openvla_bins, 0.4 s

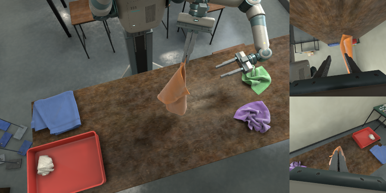R 166 -150 756, -14 86 49, -94 -26 19, 3. L 457 -151 1134, -92 36 17, 27 88 -40, 56. Base. Camera 1238, -4 -40 -91

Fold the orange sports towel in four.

128 128 128 128 128 128 0 128 128 128 128 128 128 112 128 128 128
